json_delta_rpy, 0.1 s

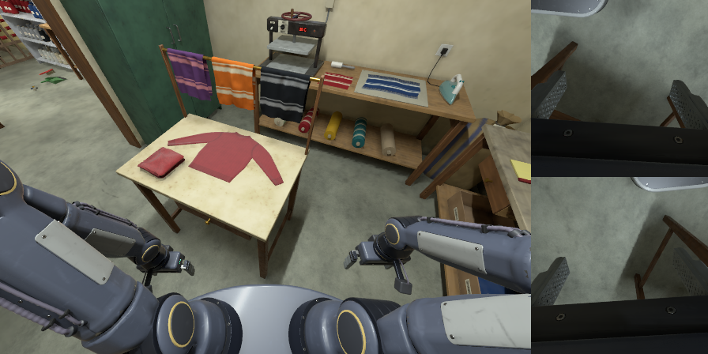R 227 -301 982, 0 0 -100, 0 100 0, 110. L 228 301 906, 0 0 -100, 0 100 0, 110. Base. Head 0 50. Camera 47 1 1600, 64 0 -77, 0 -100 0

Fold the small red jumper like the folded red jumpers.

{"right": {"position": {"x": 0.2, "y": -0.8, "z": -0.3}}, "left": {"position": {"x": 0.2, "y": -0.7, "z": 0.2}}, "base": {"forward": 0.8, "left": 29.9, "turn_left": -2.4}}
